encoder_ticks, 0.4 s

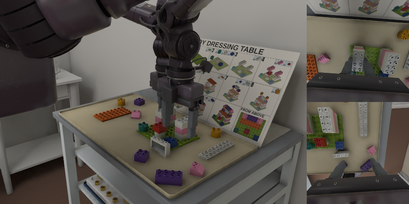R joints 117 38 -124 120 -66 10 -14, 405 -156 111, 0 0 -100, 4 -100 0, 74. L joints 98 9 -113 76 -71 12 156, 529 26 67, 1 0 -100, -3 -100 0, 31. Torso joints 684. Base. Camera -60 -610 422, 60 72 -35, 77 -64 0
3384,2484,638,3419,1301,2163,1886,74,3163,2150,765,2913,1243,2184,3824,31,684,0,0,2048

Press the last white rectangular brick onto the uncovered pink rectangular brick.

3383,2484,638,3419,1301,2162,1886,74,3161,2147,765,2908,1240,2189,3821,74,684,0,0,2048
